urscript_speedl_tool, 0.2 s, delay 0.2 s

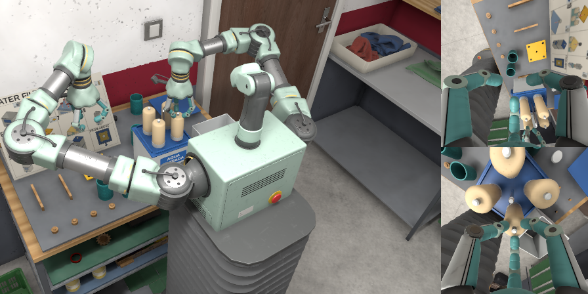R -45 974 1194, 0 100 1, 73 0 68, 26, tips 0 -19 145, 20 9 147, -19 11 146. L -319 907 1024, 0 100 0, -76 0 65, 43, tips 0 30 132, 26 -15 132, -26 -15 132. Base. Camera 2065, 7 68 73, 99 -11 0

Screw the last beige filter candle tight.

speedl(in_tool([-0.001, 0.002, 0.000, -0.05, 0.00, 2.04]), a=5) # right
rq_move(236) # right
set_thumb([0.000, 0.000, 0.000]) # right
set_index([0.000, 0.000, 0.000]) # right
set_middle([0.000, 0.000, 0.000]) # right
speedl(in_tool([-0.001, -0.002, -0.001, 0.00, 0.00, 0.00]), a=5) # left
rq_move(177) # left
set_thumb([0.000, 0.000, 0.000]) # left
set_index([0.000, 0.000, 0.000]) # left
set_middle([0.000, 0.000, 0.000]) # left
set_base([0.000, 0.000, 0.00])
